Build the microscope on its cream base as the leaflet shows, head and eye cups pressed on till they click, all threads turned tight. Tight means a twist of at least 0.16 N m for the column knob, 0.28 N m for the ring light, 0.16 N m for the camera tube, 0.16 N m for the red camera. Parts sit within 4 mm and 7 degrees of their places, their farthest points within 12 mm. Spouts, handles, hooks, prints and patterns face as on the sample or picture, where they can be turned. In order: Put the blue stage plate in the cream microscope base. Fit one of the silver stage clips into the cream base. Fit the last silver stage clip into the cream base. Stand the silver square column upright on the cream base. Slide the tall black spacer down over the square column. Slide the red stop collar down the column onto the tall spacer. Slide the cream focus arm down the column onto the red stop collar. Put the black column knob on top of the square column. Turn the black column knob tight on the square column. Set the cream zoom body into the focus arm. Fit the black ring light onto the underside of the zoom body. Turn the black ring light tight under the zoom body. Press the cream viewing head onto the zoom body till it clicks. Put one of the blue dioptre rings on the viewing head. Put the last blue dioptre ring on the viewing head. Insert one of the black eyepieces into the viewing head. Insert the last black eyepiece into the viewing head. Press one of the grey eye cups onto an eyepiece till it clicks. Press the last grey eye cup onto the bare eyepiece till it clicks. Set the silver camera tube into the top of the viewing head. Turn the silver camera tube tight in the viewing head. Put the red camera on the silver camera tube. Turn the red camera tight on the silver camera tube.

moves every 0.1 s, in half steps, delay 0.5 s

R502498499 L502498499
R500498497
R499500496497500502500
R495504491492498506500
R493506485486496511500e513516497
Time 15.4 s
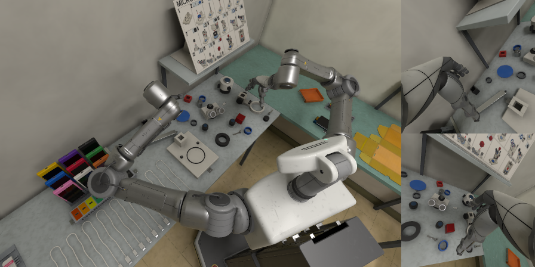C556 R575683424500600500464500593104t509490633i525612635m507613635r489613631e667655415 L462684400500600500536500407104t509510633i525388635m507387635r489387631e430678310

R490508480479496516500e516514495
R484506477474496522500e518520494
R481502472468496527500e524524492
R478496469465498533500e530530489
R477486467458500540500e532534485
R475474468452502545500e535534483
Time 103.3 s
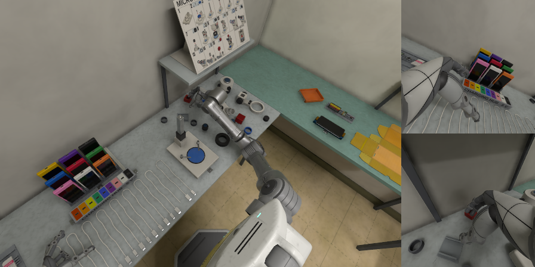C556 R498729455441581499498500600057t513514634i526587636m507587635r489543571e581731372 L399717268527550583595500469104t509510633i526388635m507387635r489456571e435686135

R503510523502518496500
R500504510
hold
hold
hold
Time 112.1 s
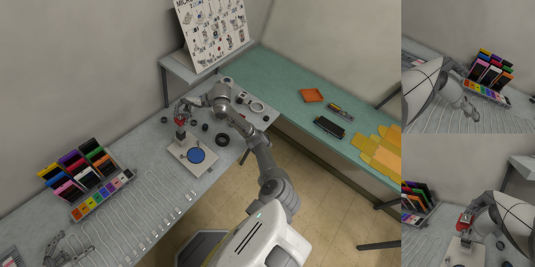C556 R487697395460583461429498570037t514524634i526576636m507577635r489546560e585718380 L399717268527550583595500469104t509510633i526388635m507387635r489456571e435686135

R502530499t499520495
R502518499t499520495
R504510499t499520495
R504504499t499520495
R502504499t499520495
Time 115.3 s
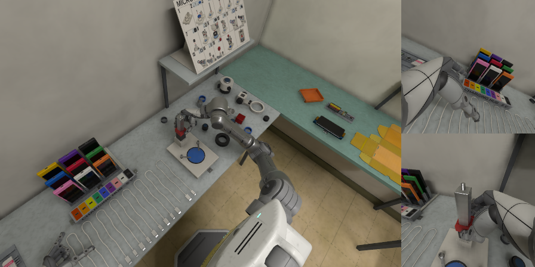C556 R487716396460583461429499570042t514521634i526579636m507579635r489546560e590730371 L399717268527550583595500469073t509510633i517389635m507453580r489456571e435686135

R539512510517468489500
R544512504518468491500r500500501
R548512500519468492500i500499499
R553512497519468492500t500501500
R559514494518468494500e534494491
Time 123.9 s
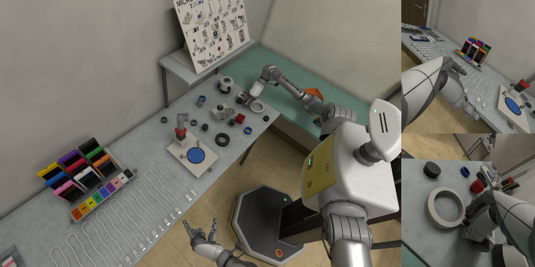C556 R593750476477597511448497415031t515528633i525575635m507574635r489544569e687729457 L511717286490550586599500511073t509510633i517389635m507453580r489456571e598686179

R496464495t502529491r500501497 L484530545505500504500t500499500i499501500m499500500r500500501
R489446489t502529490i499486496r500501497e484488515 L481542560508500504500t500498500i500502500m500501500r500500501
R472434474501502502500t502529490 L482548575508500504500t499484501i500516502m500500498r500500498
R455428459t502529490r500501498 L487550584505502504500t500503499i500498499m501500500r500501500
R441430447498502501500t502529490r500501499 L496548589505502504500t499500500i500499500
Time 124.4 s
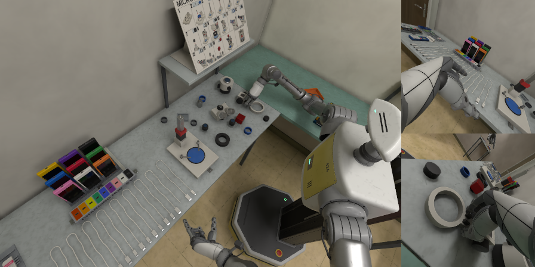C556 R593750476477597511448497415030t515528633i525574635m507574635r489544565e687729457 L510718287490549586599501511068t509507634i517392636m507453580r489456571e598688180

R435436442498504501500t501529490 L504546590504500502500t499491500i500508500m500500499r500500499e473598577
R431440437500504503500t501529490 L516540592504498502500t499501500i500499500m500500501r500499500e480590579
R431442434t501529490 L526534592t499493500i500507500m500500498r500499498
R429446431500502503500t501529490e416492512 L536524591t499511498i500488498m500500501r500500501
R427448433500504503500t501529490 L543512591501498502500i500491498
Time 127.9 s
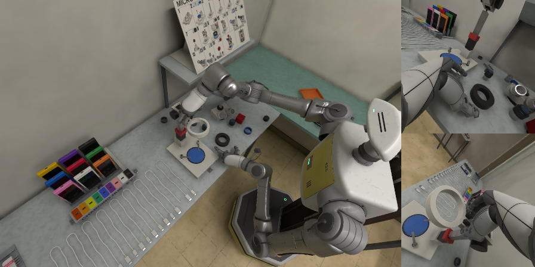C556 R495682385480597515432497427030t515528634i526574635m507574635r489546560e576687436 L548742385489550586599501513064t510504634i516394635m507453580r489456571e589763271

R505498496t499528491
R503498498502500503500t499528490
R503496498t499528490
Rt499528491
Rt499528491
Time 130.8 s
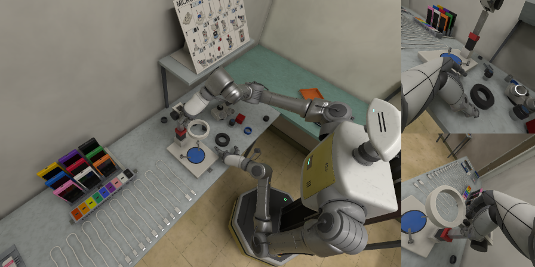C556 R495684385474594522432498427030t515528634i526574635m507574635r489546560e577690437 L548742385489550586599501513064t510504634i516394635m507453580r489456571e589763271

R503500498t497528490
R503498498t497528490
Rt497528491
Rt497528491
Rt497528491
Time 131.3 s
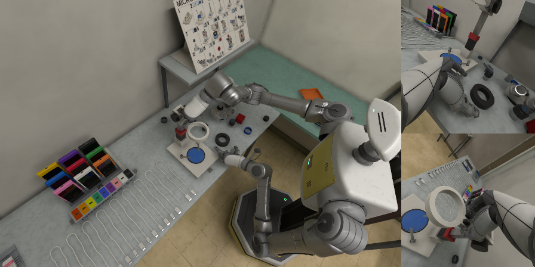C556 R496688385475594522432499427030t515528634i525574635m507574635r489546560e578692437 L548742385489550586599501513064t510504634i516394635m507453580r489456571e589763271

Rt497528490
R503500498t496528490
R503508498t496528490
R503524498t496528490i499486496
R503540500t496528491
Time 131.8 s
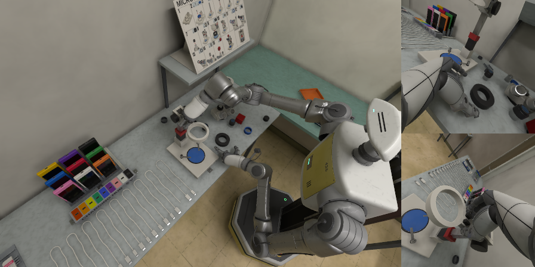C556 R496689385475594522432499427030t515528634i525574635m507574635r489546560e579693437 L548742385489550586599501513064t510504634i516394635m507453580r489456571e589763271

R503554500t496528491
R502558499t496528490m500485493
R503556498t496528490i498487496
R503546498t496528491m499485494
R503534498t496528490
R503520498t496528490
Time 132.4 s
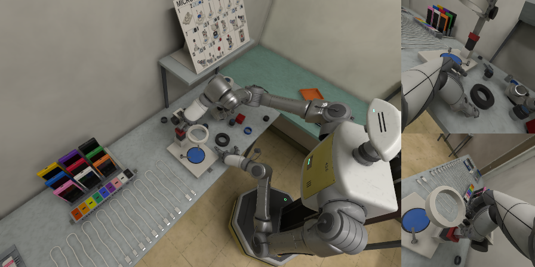C556 R496695385475594522432499427030t515528634i526574635m507574635r489546560e580696438 L548742385489550586599501513064t510504634i516394635m507453580r489456571e589763271

R504512499t496528491
R504504499t496528491
R502500499t496528491
Rt496528491
Rt496528491
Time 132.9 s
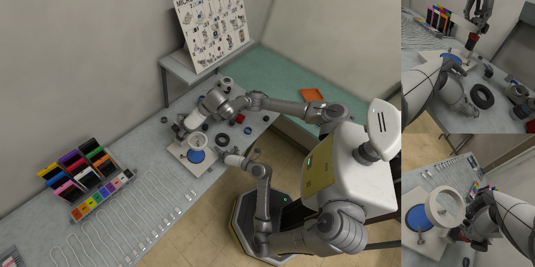C556 R496709385475594522432499427030t515527634i526574635m508574635r489546560e584706438 L548742385489550586599501513064t510504634i516394635m507453580r489456571e589763271

Rt496528491
Rt496528491
Rt496528491
Rt496528491
Rt497515496i499494498m500492497
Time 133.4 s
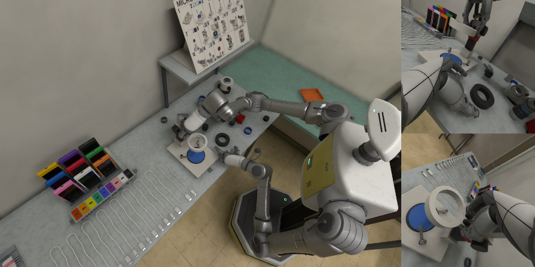C556 R496711385474594522432499427030t515527634i526574635m507574635r489546560e585707438 L548742385489550586599501513064t510504634i516394635m507453580r489456571e589763271

Rt500501500i500499500m500499500
Rt500499500i500501500m500501500
hold
R503494498t500500499i500501500m500501500
R505486496i500501500m500501500
R511472494499498498500t499496500i500505500m500505500
R518460494t499493500i500507500m500506500r500498505
R531458501499496498500t499495501i500505501m500504500r500498506
R548464513496492498500t499496500i500505500m500504500r500498507
R567472527493488498500i500502500r500499506e533508535
R580484541492484496500t500499500e551520546
R588496548491482495500r500500503
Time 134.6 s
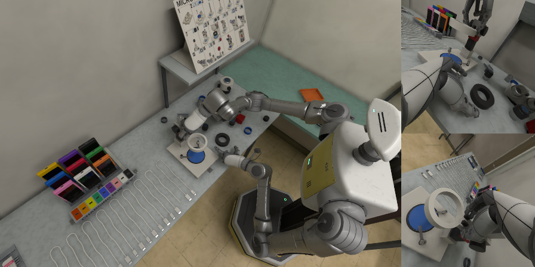C556 R496709385475594522432499426037t514524633i526577635m507577635r489546560e584705438 L548742385489550586599501513064t510504634i516394635m507453580r489456571e589763271

R591506551491482495500
R589516552492482493500
R586526555494484492500
R581536556495486491500
R577542554497486490500
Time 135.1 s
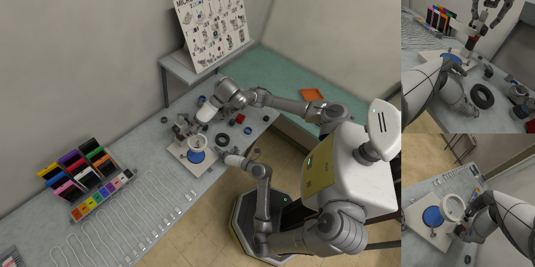C556 R510701390474595515439496421050t513518634i526584635m507583635r489544570e591705446 L548742385489550586599501512064t510504634i516394635m507453580r489456571e589763271

R573548555497486490500e582526527
R570552554497486490500e583528522
R569554556497488490500e586522519
R570552557497488490500e585514518
R574546556497488490500e585510515
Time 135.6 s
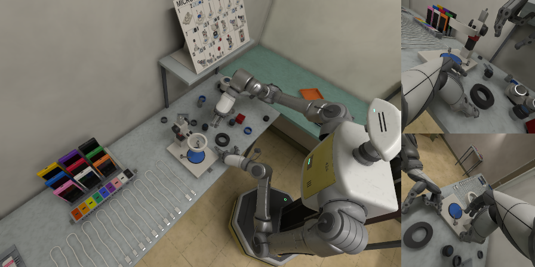C556 R534706404477597505452493413050t513518634i526584635m507584635r489544571e613712460 L548742385489550586599501512064t510504634i516394635m507453580r489456571e589762270

R577540554497488492500
R581532551497488492500
R587528549495488491500
R590524544498488491500
R594522539498490491500
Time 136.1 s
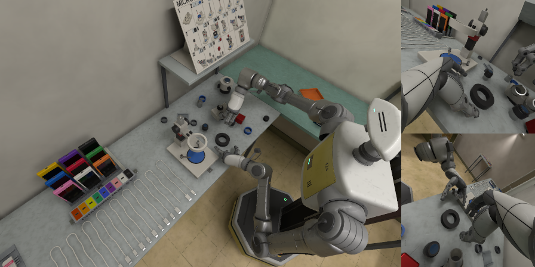C556 R553720419484599500462494408050t513518634i526584635m507584635r489544571e637718466 L548742385489550586599501512064t510504634i516394635m507453580r489456571e589762270

R594520536499490493500e584494498
R597522533499490493500e584496490
R596524529501490492500e584492488
R598524528504490492500e593468493
R595524525504492492500e595454495
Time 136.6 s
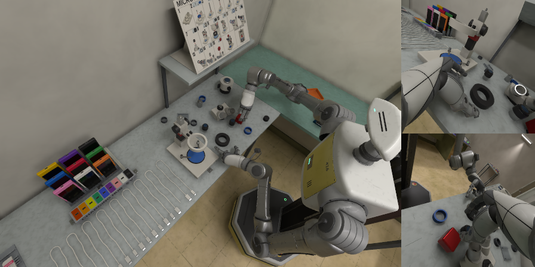C556 R575729432490599495472492404050t513518634i526584635m507584635r489544571e661717469 L548742385489550586599501512064t510504634i516394635m507453580r489456571e589762270

R590524521504492495500e583466486
R574522516504494495500
R551518511504496495500e541484488
R529510505e528478496
R513502500502498499500e511484501
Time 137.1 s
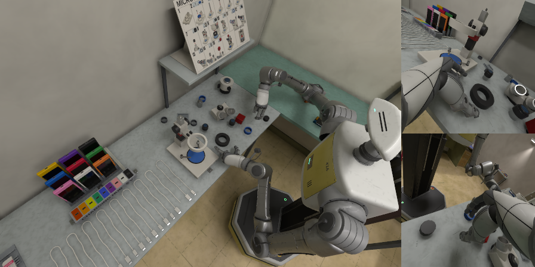C556 R598734441495600494480493402050t513518634i526584635m507584635r489544571e686714467 L548742385489550586599501512064t510504634i516394635m507453580r489456571e589762270

hold
R502498499
R502498499
hold
hold
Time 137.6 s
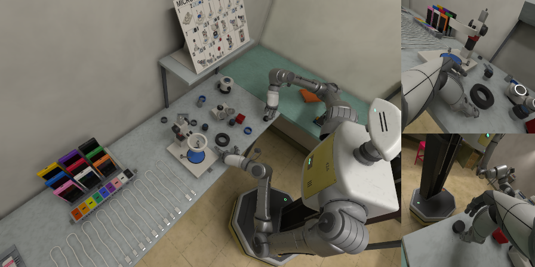C556 R618740446499600497485497401050t513518634i526584635m507584635r489544571e702708463 L548742385489550586599501512064t510504634i516394635m507453580r489456571e589762270

hold
hold
R500498497
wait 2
R500506497
R500516497
R499526498
R499532496t500502500i499499500m499498500
R499530496t501505500i499495500m499495500
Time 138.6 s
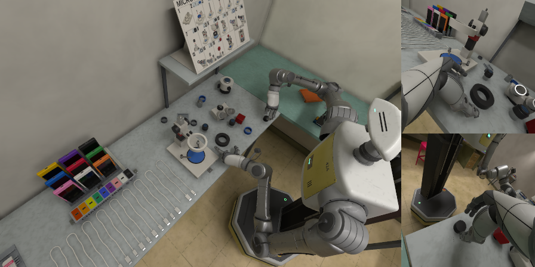C556 R618740446500600497485497401050t513518634i526584635m507584635r489544571e702707463 L548742385489550586599501513064t510504634i516394635m507453580r489456571e589762270

R502526496t501508500i500492500m500491500
R500516497t502510500i500490500m500490500
R500508497t502510500i500489500m500489500
R502502499500502500500t501509500i500494500m500495500
Rt500502499i499500500m500498499
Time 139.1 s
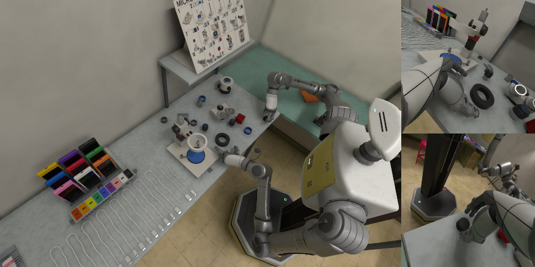C556 R618747446500600497485497401048t513518634i526583635m507583635r489544571e702710462 L548742385489550586599501513064t510504634i516394635m507453580r489456571e589762270

Rt501510498i499497499m500495498r500500498
Rt501517495i499493498m500491496r500500497
Rt501519494i499491497m500490496
Rt502520494i499490497m499488496r500500497
R500498497t501519495r500500497
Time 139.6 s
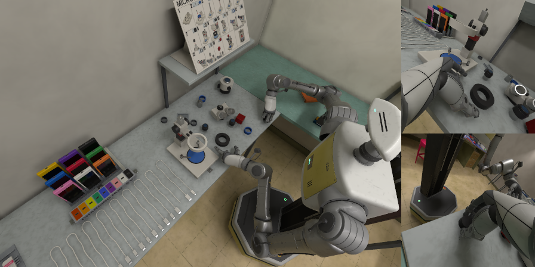C556 R618750446500600497485497401030t515527635i526573636m507572636r489544571e702712461 L548742385489550586599501513064t510504634i516394635m507453580r489456571e589762270

R500492497t501519495r500500497
R500484497t501520495r500501497
R495468496t501520495i499491498m500490496r500501497
R485454494498502501500t501520495r500501497
R464444490498506501500t501520494r500501497
R442444484497510500500t501520495
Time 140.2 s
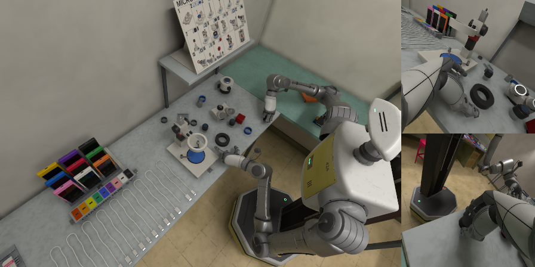C556 R618750446500600497485497401028t515528634i526572635m506572635r489544567e702712461 L548742385489550586599501513064t510504634i516394635m507453580r489456571e589762270

R424448481496514498500t501520495r500501498
R412450478496518498500t501520495r500501499
R408452476497518500500t501520495
R406454474497520502500t501520495
R404456471497520502500t501520495e413506515
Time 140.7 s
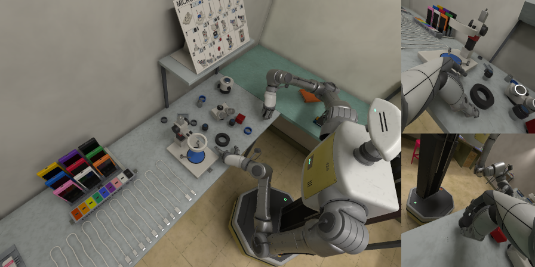C556 R614741445499600496483496402028t515528634i526572635m506572635r489545562e699708464 L548742385489550586599501513064t510504634i516394635m507453580r489456571e589762270

R407458469497520502500t501520494e409508510
R407458466498522504500t501520494
R408456463500524503500t501520494
R408456460500524503500t501520495
R410456456501522504500t501520495
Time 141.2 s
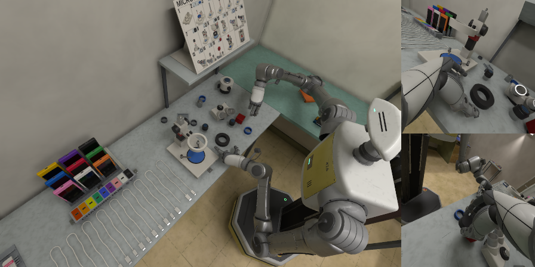C556 R588727439500600494466494406028t515528634i526572635m506572635r489547560e677704473 L548742385489550586599501513064t510504634i516394635m507453580r489456571e589763271

R413454454501522504500t501520495
R415450452502522503500t501520494
R416448454502522503500t501520494
R418446453500520503500t501520494
R419444454500520503500t501520494
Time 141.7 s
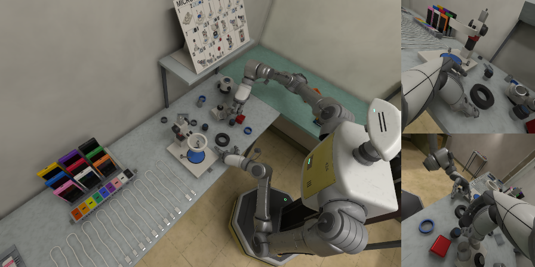C556 R563716430499600493448493415028t515528634i526572635m506572635r489547560e653704475 L548742385489550586599501513064t510504634i516394635m507453580r489456571e589763271

R418442457501520504500t501520495e406480467
R418444457501520504500t500520495e411478463
R416444457500520503500t500520495
R416448457500522503500t500520494
R413452456501524504500t500520494
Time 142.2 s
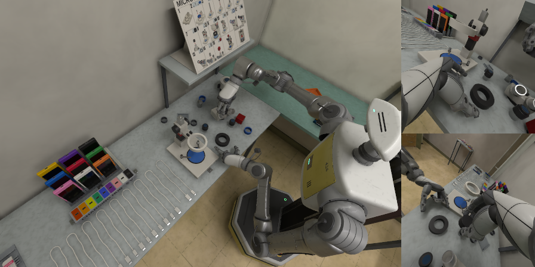C556 R539703418497600494432494427028t515528634i526572635m506572635r489547560e627699472 L548742385489550586599501513064t510504634i516394635m507453580r489456571e589763271

R410456456502526503500t500520494
R410460456502528503500t500520494
R410468456504530502500t500520494
R413476456504532502500t500520495i498490498
R426490461505528504500t500520495
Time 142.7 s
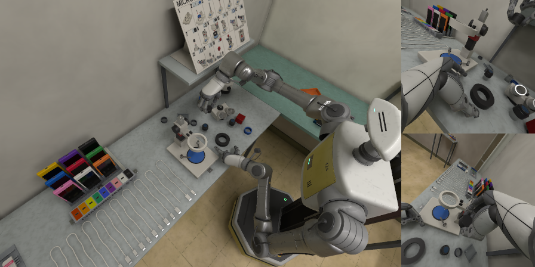C556 R517688407495600495420493441028t515528634i526572635m506572635r489547560e603690463 L548742385489550586599501513064t510504634i516394635m507453580r489456571e589762270

R444504470505522504500t500520494
R468510482504514502500t500520494m500490497
R487510493t500520494
R498508497t500520494
Rt500520494
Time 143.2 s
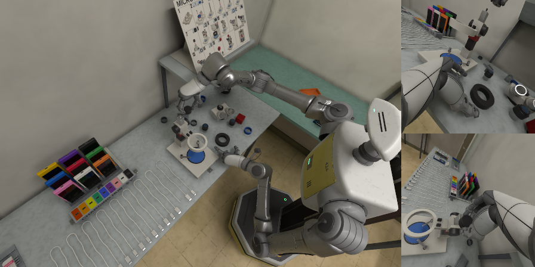C556 R493680397494600499407494464028t515528634i526572635m506572635r489547560e583679447 L548742385489550586599501513064t510504634i516394635m507453580r489456571e589762271

Rt500520494
Rt500520494
Rt500520494
R504500499498502501500t500520494
R506504501500502503500t500520494
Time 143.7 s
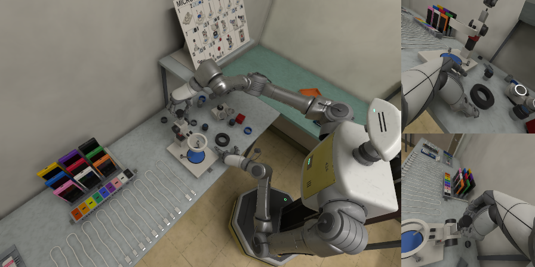C556 R486682394494600502404495472028t515528634i525572636m506572636r489547560e578678441 L548742385489550586599501513064t510504634i516394635m507453580r489456571e589762270

R506506501t500520494i499490497
R504508499t499520494
R503508500t499520494
R503508500498500501500t499520494m500490496
R502506499t499520494
R503506498t499520494
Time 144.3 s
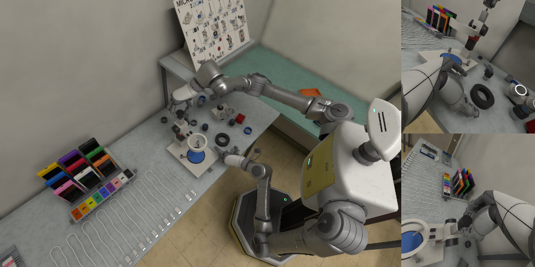C556 R486683394492600502404493473028t515528634i525572636m506572636r489547560e578679441 L548742385489550586599501513064t510504634i516394635m507453580r489456571e589762270

R503506498t499520494
R502504499t499520494
R502502499t499520494
Rt499517496i498492498m500492497
Rt498513497i499494498m500493498
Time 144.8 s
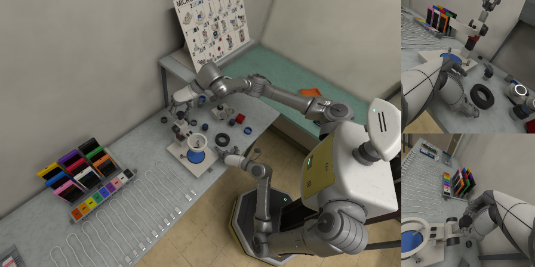C556 R487685394492600501404493473028t515528634i526572635m507572636r489547560e579681442 L548742385489550586599501513064t510504634i516394635m507453580r489456571e589762270

R502502499501500502500t498514497
Rt499515496i499493498m500492497
Rt499517496i498492498m500491497
Rt499519495i498490497m500490496
Rt499520495
R502500499500502500500t499520494m500489496
R503500498500514500500t499521494
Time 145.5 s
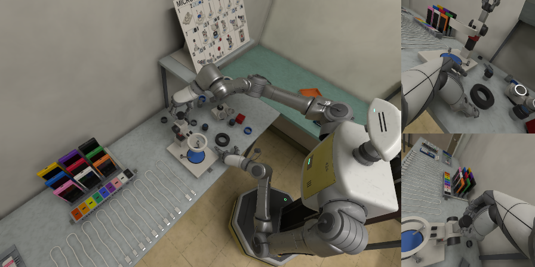C556 R487687394492600501404493473028t515528634i526572635m507572636r489547560e579682442 L548742385489550586599501513064t510504634i516394635m507453580r489456571e589762270

R503498498500528500500t499521494
R503498498503534500500t499521494m499489496
R502498496503540500500t499521494
R502498496500562500500t499520494
R502498496500588500500t499521494
R501498494500602500500t499520494
R499498493501604502500t499520494e456458428
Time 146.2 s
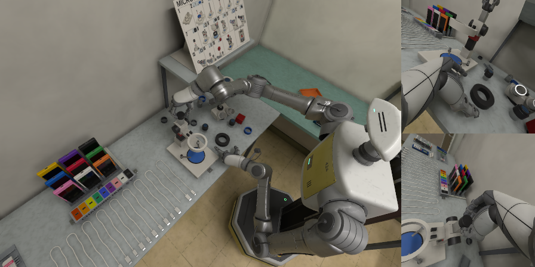C556 R487687394492600502402493479028t515528634i525572635m508572636r489547560e579682441 L548742385489550586599501513064t510504634i516394635m507453580r489456571e589762270

R500498490503602500500t499521494e463394445
R501500494502602499500t499521495e476342450
R501498502502590499500t499520495e482350438
R500498503500574500500t499515496i499492498m500491497e489390430
R501496502501542502500t500505499i500497500m500497499e493440452
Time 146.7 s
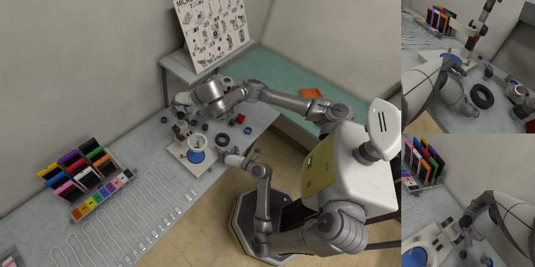C556 R487687394496600506412494546028t515528634i525572635m507572636r489547560e571680430 L548742385489550586599501513064t510504634i516394635m507453580r489456571e589762271

R503494500501510502500t500500499i500501500m500501500e502468483
R504496502500476500500e515462519
R504498502498448501500t500500499i500501500m500501500e533442548
R505498504498426501500t500499500i500501500m500501500e545444571
R507498502497414500500t500498501i500503500m500503500
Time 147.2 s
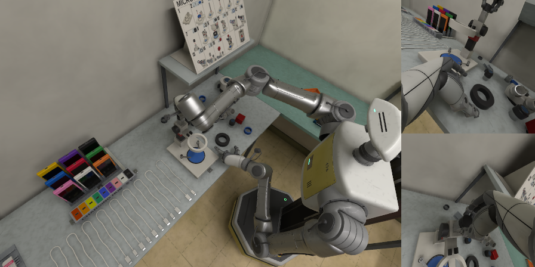C556 R487687393502600508471493595028t515528634i525572635m507572636r489547560e565649414 L548742385489550586599501513064t510504634i516394635m507453580r489456571e589762271

R504498502494408499500t499495501i500505500m500506500r500499503
R502498503494406499500t499497501i500505500r500499506
R502498503496404501500t500498500i500503500m500503499
R503496500496404501500r500499506
R503496500497406500500r500499505
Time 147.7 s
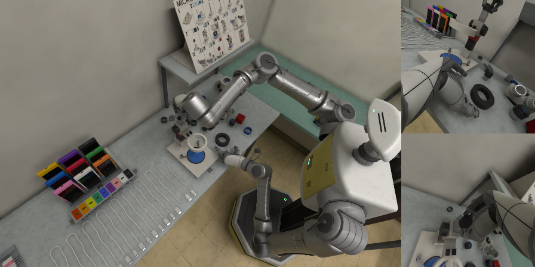C556 R487687394500600508451493587032t515526633i526574635m507574636r489547560e571636422 L548742385489550586599501512064t510504634i516394635m507453580r489456571e589763271

R500496500497408500500t500503500i500499500m500498500r500498505
R500496500497418500500t501506500i500495500m500495500
R500496500497436500500t501509500i500492500m500492500
R499496498497462500500t502509500i500490500m500490500
R500498497t500499500i500498500m500501500
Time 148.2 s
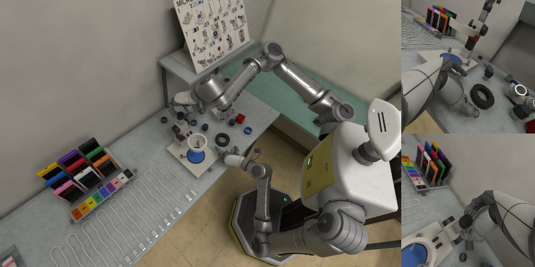C556 R487687394497600503402496519042t514522634i526580635m507580635r489545567e584639444 L548742385489550586599501512064t510504634i516394635m507453580r489456571e589763271

Rt500507498i499498499m500498499r500500499
Rt501516495i499495498m500495497r500500497
Rt502523493i499491497m499491496
Rt502521494r500500497
R500496497500514500500t502520494i498490497m500490497r500500497
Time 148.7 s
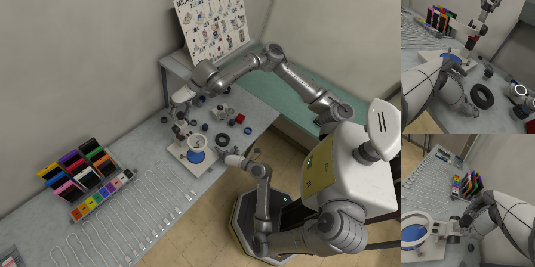C556 R487687394497600500409497458031t515527634i526575635m507574635r489543571e587644449 L548742385489550586599501513064t510504634i516394635m507453580r489456571e589763271

R502496496500538500500t501520495r500500497e501484494
R503496498501562502500t501520495i498490498m500491498r500501497
R503498498501580502500t501521494r500501497
R502498496501590502500t501520494r500501497
R500498497501594502500t501520494m500491497r500501497e461482447
